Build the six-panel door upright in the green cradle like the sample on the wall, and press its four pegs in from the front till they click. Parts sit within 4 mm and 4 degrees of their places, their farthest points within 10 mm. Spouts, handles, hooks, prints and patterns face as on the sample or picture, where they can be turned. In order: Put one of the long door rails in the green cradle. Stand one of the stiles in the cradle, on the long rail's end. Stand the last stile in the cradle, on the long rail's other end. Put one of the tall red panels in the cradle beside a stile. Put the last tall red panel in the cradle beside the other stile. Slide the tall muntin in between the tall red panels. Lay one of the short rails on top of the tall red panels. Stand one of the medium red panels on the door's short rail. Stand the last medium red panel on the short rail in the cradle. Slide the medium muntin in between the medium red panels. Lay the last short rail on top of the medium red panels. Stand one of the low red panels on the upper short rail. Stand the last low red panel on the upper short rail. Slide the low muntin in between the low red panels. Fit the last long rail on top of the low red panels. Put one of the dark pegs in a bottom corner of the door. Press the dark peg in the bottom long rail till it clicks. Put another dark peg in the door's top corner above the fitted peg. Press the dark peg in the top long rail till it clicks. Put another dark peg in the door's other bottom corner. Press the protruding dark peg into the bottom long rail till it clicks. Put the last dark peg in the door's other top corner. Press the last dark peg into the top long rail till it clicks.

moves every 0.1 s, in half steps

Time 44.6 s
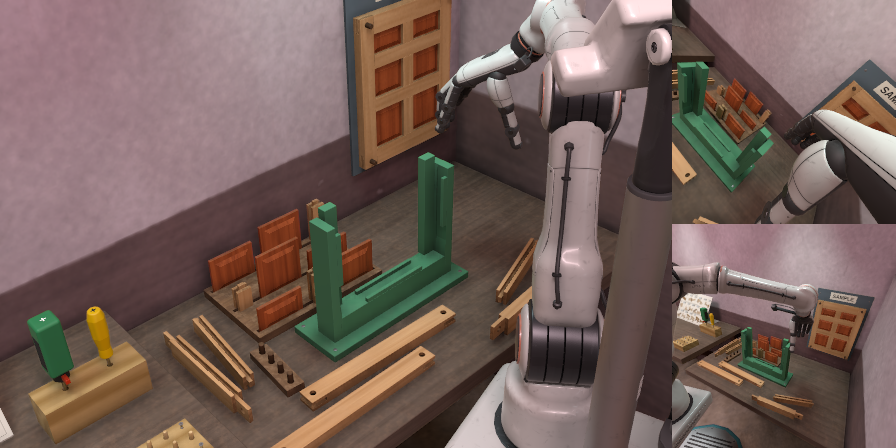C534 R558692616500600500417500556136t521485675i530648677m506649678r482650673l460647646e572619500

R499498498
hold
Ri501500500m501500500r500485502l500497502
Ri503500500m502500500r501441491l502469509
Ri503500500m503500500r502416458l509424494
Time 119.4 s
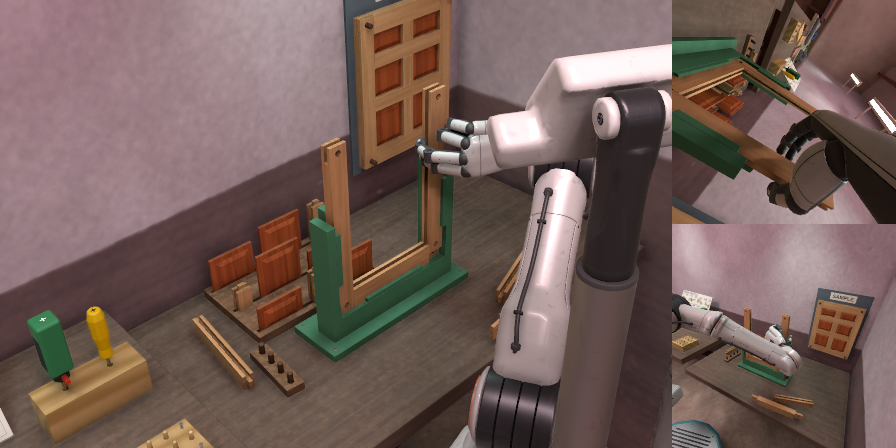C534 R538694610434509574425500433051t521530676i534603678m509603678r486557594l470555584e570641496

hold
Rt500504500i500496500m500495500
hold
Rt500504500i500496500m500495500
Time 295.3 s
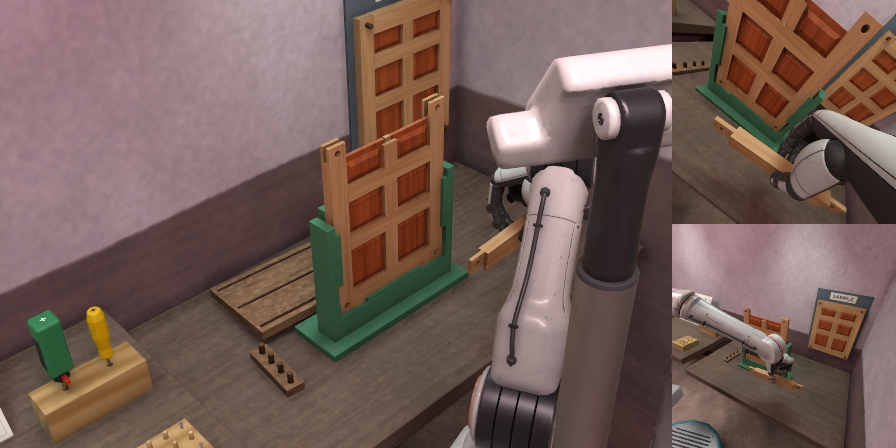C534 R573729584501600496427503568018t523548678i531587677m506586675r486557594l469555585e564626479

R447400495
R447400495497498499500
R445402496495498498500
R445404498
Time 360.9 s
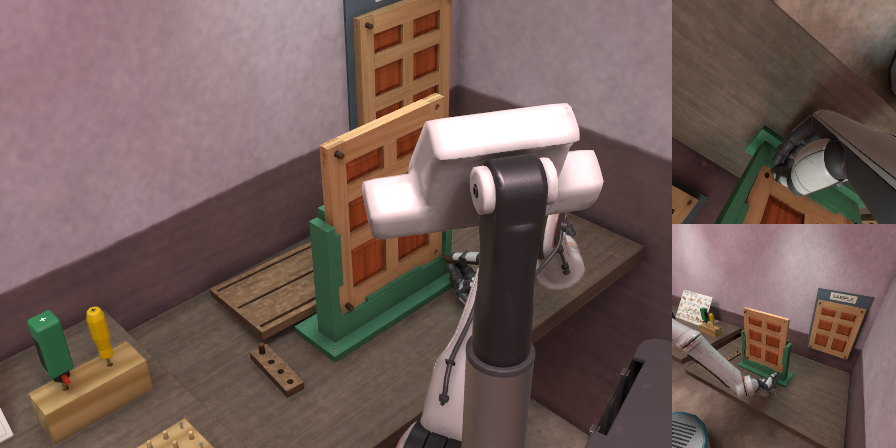C534 R548760597435504576502600496000t521557676i534578678m509577678r485561579l469560572e551653478

R496500500i498495498
hold
hold
hold
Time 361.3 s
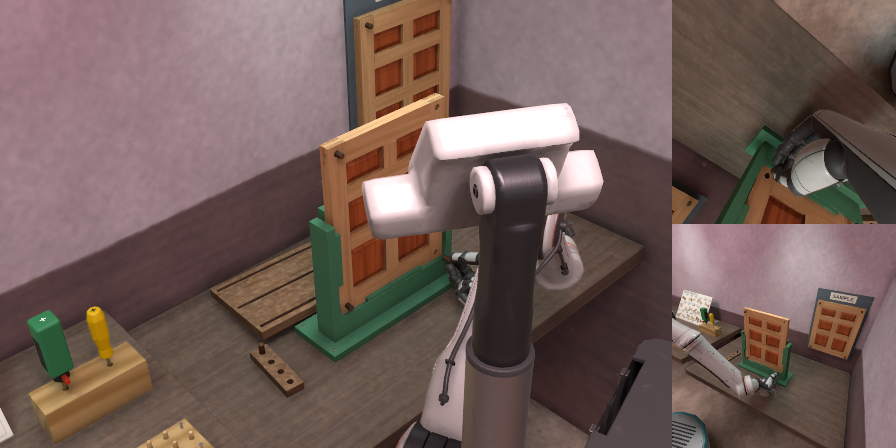C534 R548760597435504576502600496000t521557676i533578678m509577678r485561579l469560572e551653478

hold
R497498499
R495498498
hold
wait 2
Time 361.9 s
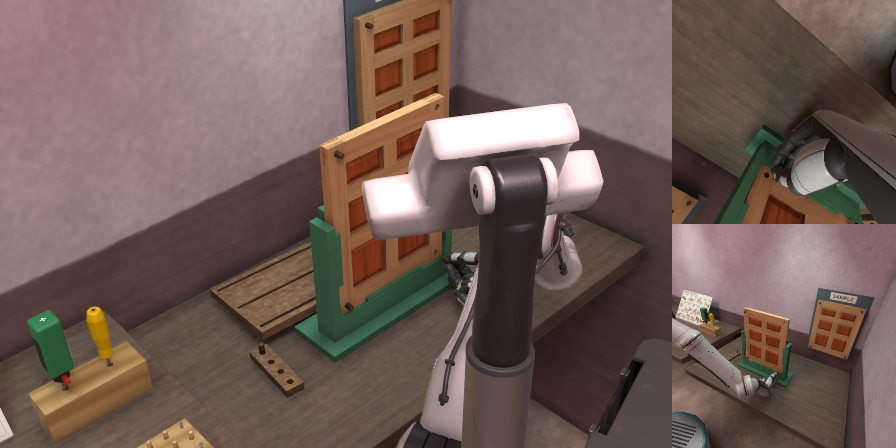C534 R547760597435504576502600496000t521557676i533578678m509577678r485561579l469560572e551653478

R492498507
R485498517
R481498518502500499500
R484496515
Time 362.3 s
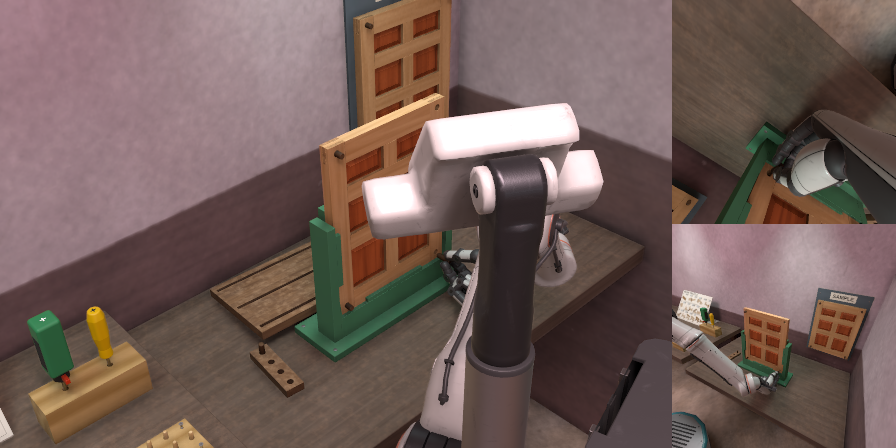C534 R545760600435504576502600497000t521557676i533578678m509577678r485561579l469560572e550654480

R490496513
R493498509
hold
R497498499
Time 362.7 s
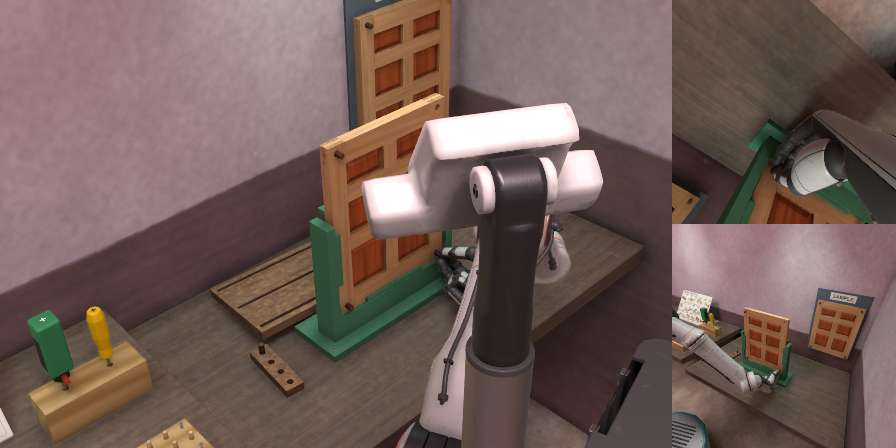C534 R543760602435504576502600497000t521557676i533578678m509577678r485561579l469560572e549654480

hold
hold
R493498505
R487498511
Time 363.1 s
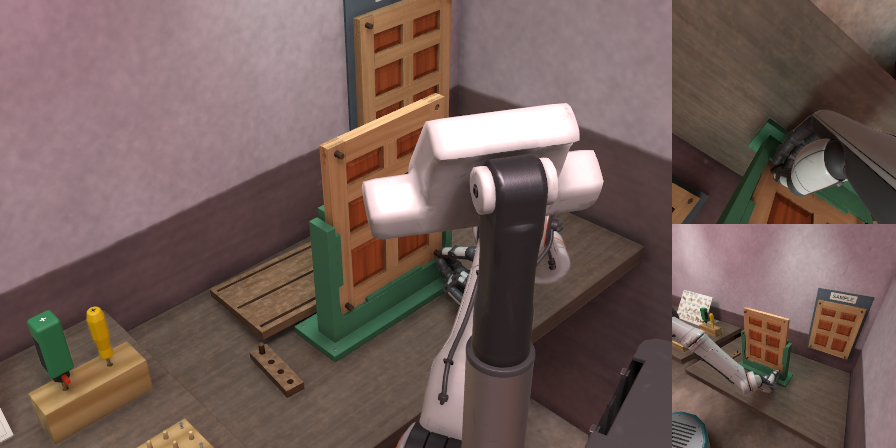C534 R543760602435504576502600497000t521557676i533578678m509577678r485561579l469560572e549654481

R487498511
R490498508
Rt501503499i499496499m500499499l501499501
Rr500499502l501499502
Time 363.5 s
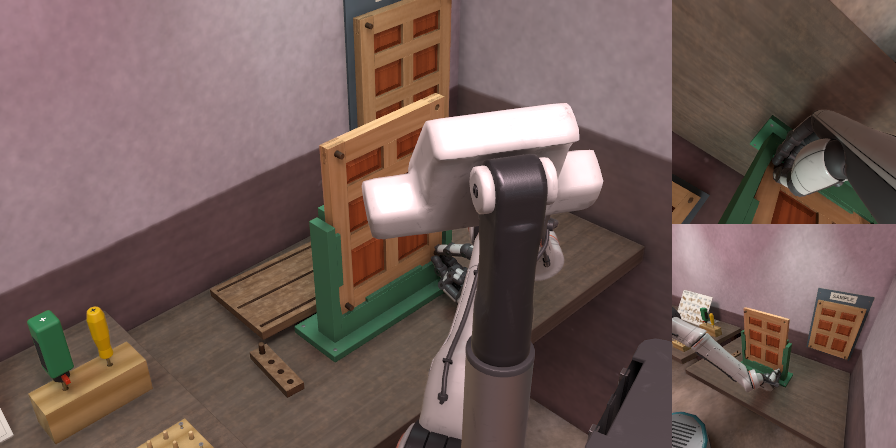C534 R541760605435504576503600497000t521556676i533578678m509577678r485561580l469560572e548655482

hold
Rt500504499r500499502l501499502
Rt500503499i500497499
Rt500501500i500499500m500499500r500500499l500500499
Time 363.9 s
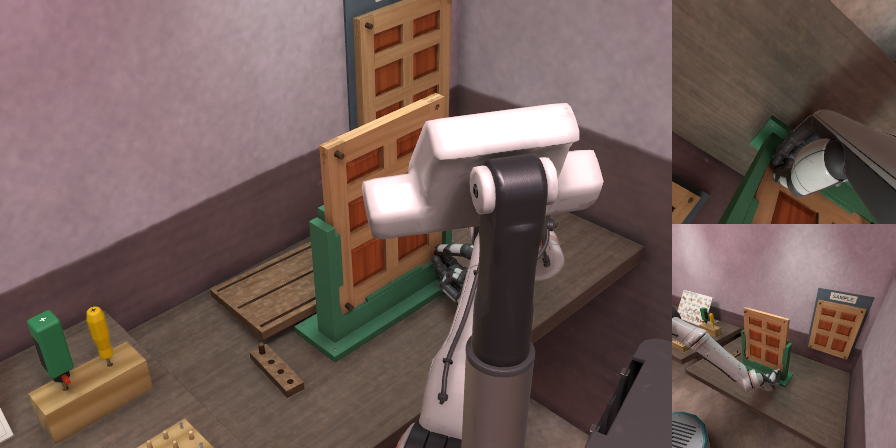C534 R541760604435504576502600497000t521556676i533578678m509577677r486560582l469558574e548655482

Rt500499500i500501500m500501500
Ri499502500m500502500
Rt500498500i499502500m500503500
Rt500497500i500502500m500503500
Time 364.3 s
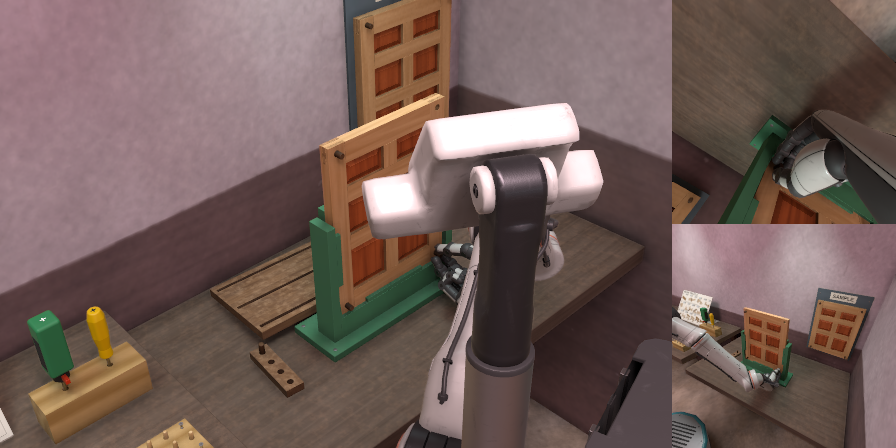C534 R541760604435504576502600497004t521554677i533580678m509579677r486560581l469558573e548655482

Rt500494500i500505500m500506500r500500502l501500502
Rt500492500i500509499m500509500r500498506l501498505
Rt500493500i500510500m500510501r500499505
Ri501510500m500509501r500496505l501497505
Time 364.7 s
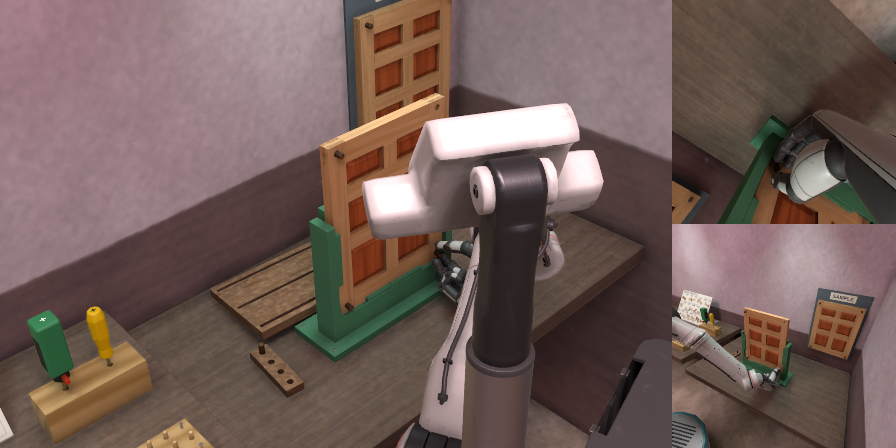C534 R541759604435504576502600497017t521547677i533585677m508585676r486558586l469557578e548655481

Ri501509501m501508502r500497505l501498504
Ri501508502m501507502l501498504
R499502498r500500503l501500503
R506502489r500501502
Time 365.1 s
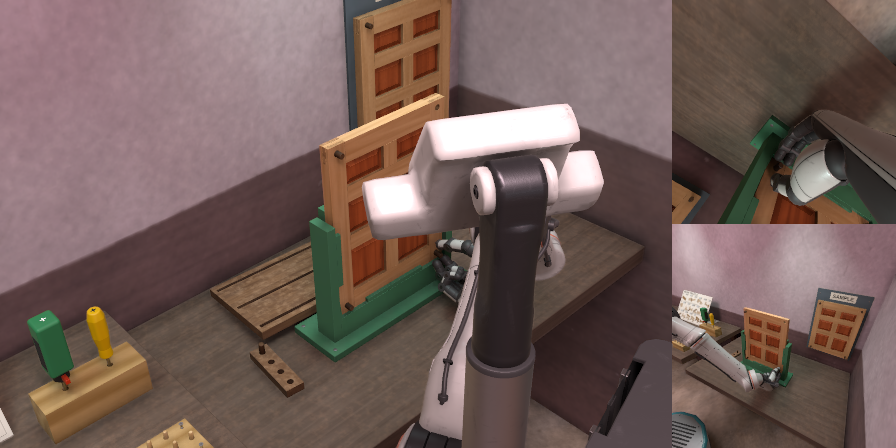C534 R542759604435504576502600497023t521545676i533588677m509590677r486555591l470554582e548655481

R514500480i501507502m500503502r500501502l500501502
R508488477497500499500i501499501m500498501r500501502
R499476481494500496500i500495500m500495500
R486476491493500494500m500495499
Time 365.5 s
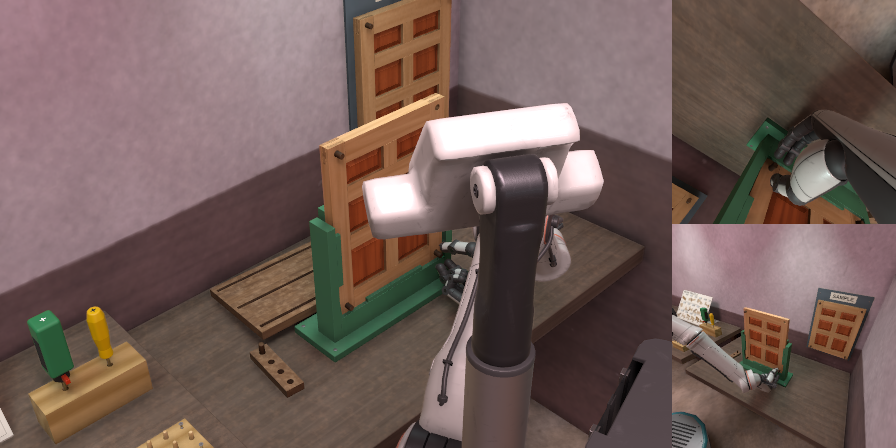C534 R543758600435505576503600495026t521545677i534593679m509592679r486557593l469555584e548651479

R480480504i499497499
R481490512499498498500
R484496515
R479496519
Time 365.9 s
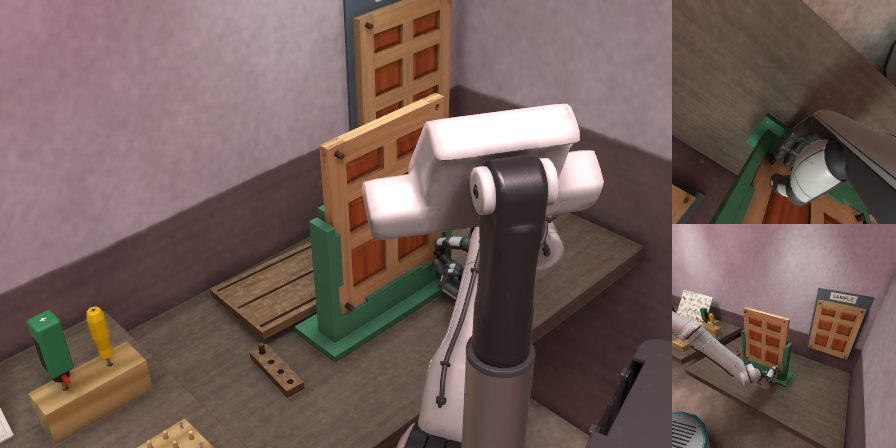C534 R541756601435510576506600492022t521545677i533588677m509588678r486557593l469555584e546650478

R475494523
R472492528i501501502
R469492531i501502502
R469490531i502504503
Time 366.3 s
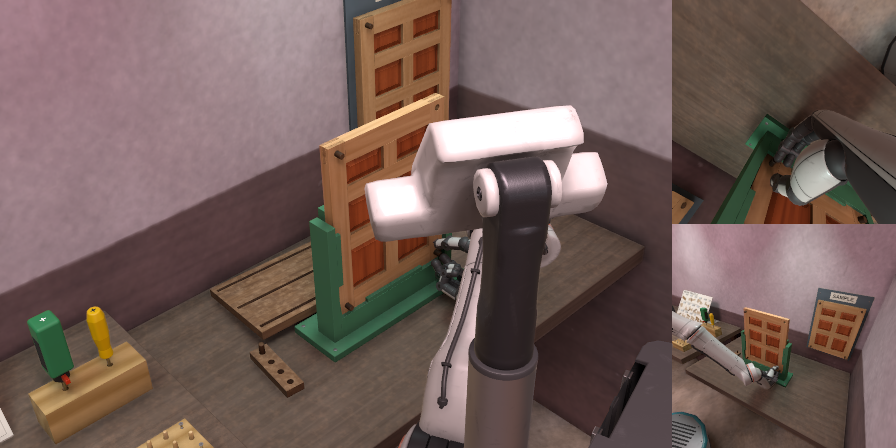C534 R540757601436512576507599491021t521545677i533585676m509588678r486557593l469555584e545650479

Ri502506503
R469486531i502507504
Ri502508504
R469486531t500503500i502505503m500497500
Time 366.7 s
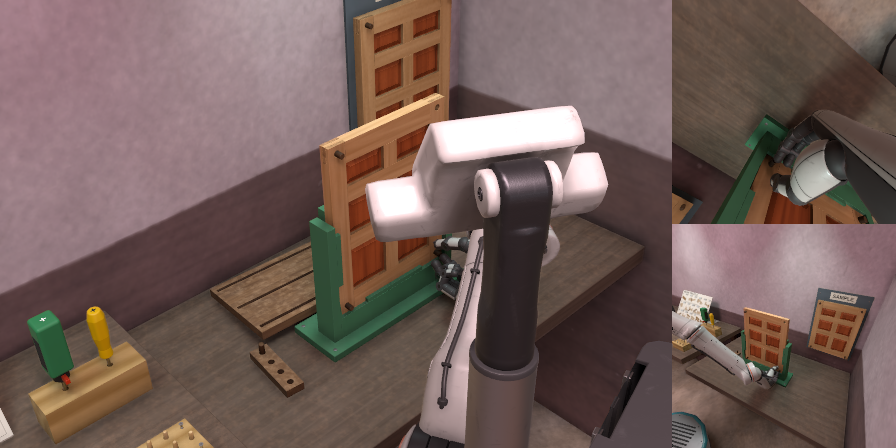C534 R540757601436512576507599490020t521545677i533584677m509588678r486557593l469555584e545650479

R479488519t500504499i501503501m500498499
R493488503t501515496i500497499m499493497r500501498l501501498
R514490482505496502500t502526491i498489497m499488495r500500496l501501496
R528492457502496499500t503528489i497485495m499487494r500500496
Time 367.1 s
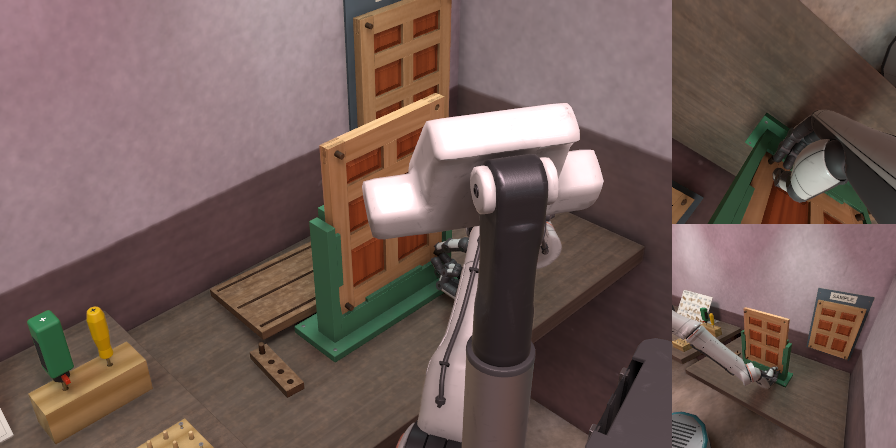C534 R541756600435511575507599491000t522560673i533581676m508581675r486557591l470556582e545648478

R522492440493496488500t502517493i498490497m500491497r500500496l501501496
R496488441485494478500t501507497i499494498m500496499r500500496l501501497
R466482440478492472500t499484506i501506502m501507504r500500505l500499504
R447484435478492470500t499483506i502506503m500508504l500499502
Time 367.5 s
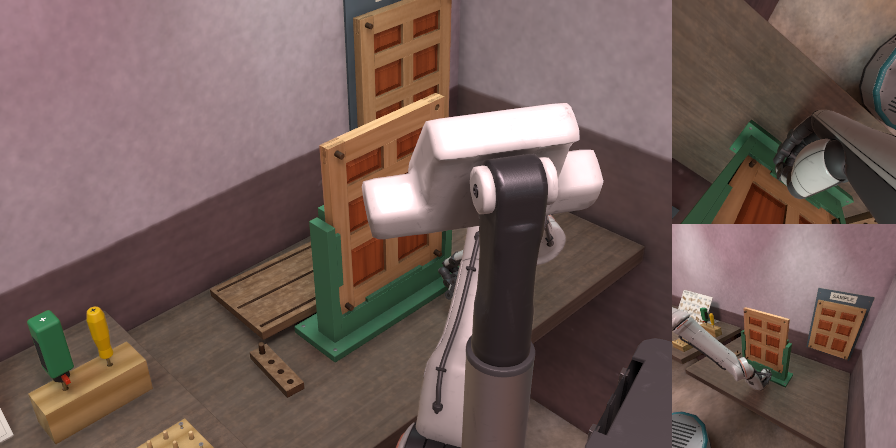C534 R541754587435527571521596482000t522564672i532579676m509577675r486557588l470557579e542639469

R433482434479492469500r499501505l500499502
R424484431482492471500i501502501r500500502l500500502
R418484433483492474500
R416486434484492476500
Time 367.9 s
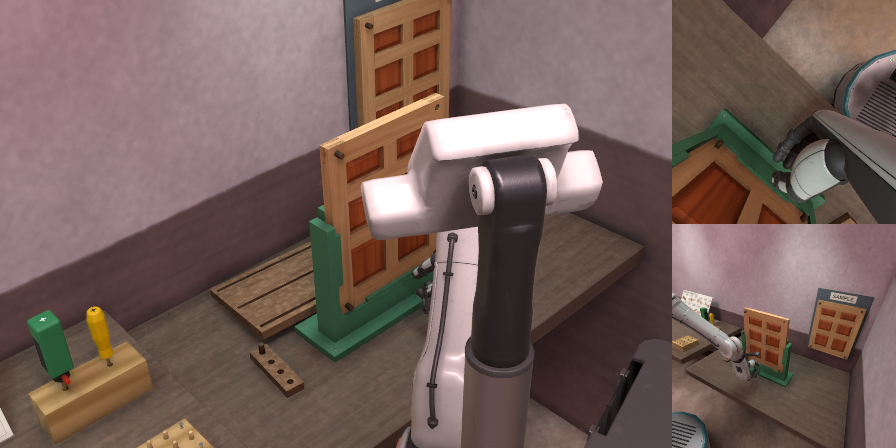C534 R526752571440550563542586471014t521549677i534584678m509584678r486557594l469556583e529627458

R414486435486490475500
R412488435489490477500
R412490440491492476500
R408492441491492476500
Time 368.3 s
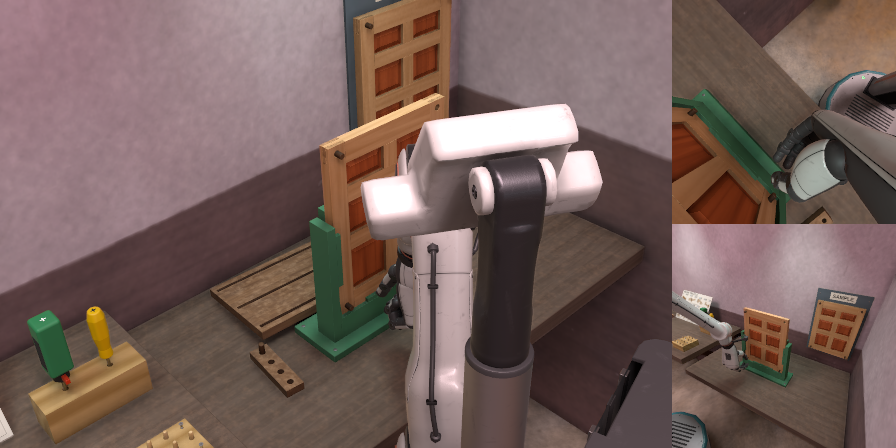C534 R510751559446563555556576468014t521549677i534584678m509584678r486557594l470556584e519621447

R405492445491492478500
R402492448491492476500
R397496456490492474500
R395498468490494474500
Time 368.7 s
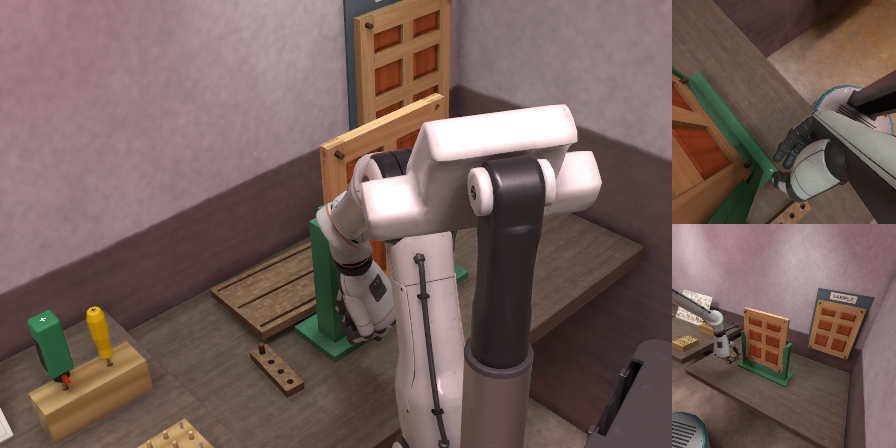C534 R490750547456576548571562467014t521549677i534584678m509584678r486557594l470556584e510620443

R392502482485494472500
R395506500480494471500
R403510516476494473500
R409512525475496475500
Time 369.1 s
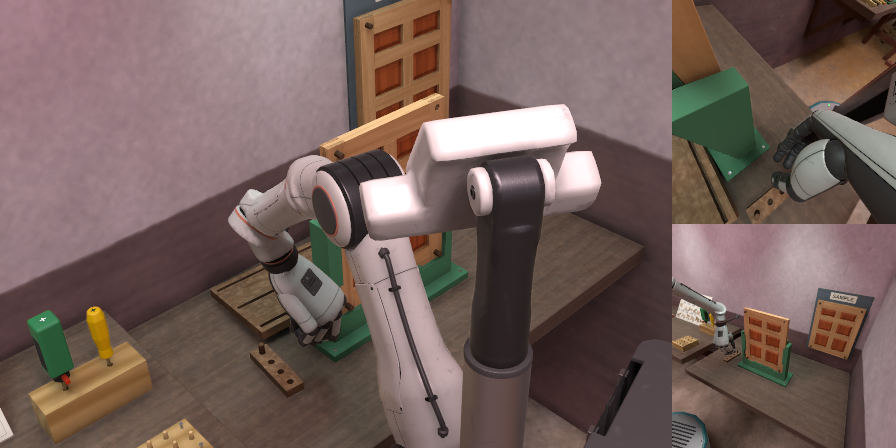C534 R466752544475591533585537463014t521549677i534584678m509584678r486557594l470556584e495628454

R421516529477498479500
R432518529477498481500
R442520527478498483500
R449522524480498486500
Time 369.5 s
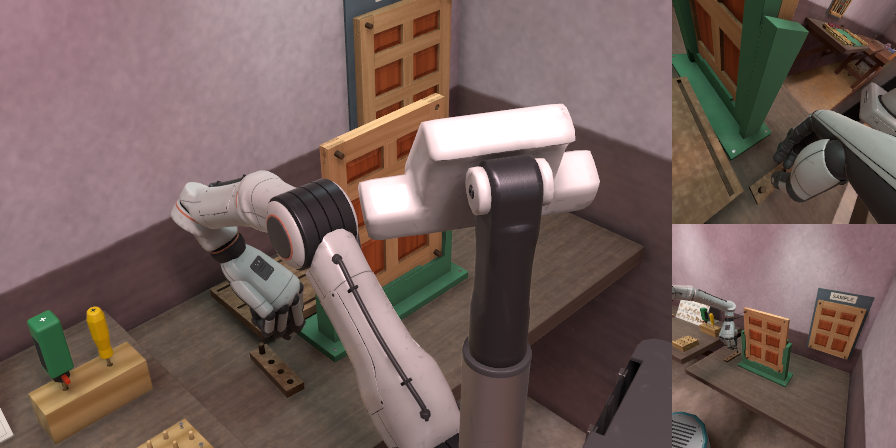C534 R452756549491598515590515459014t521549677i534584678m509584678r486557594l470556584e479648470

R459524520480498488500
R467526519483498489500
R477528513488498492500
R487524505494500496500
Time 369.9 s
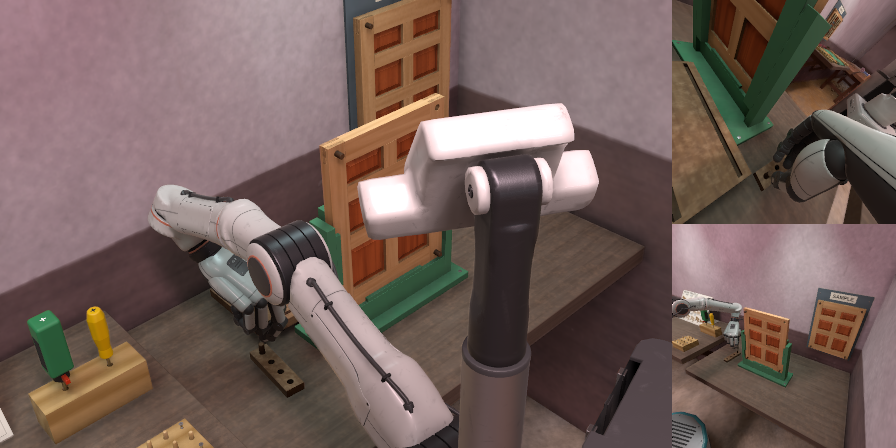C534 R445761553500600501591501459014t521549677i534584678m509584678r486557594l470556584e471670479

R494514502497500499500
R499506503
R502504499
hold
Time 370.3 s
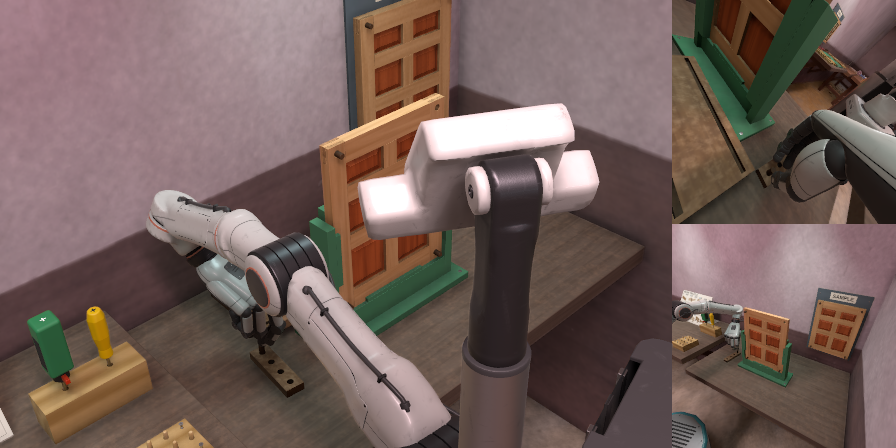C534 R444764553500600500591500459014t521549677i534584678m509584678r486557594l470556584e470674480

hold
hold
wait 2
R504498499
hold
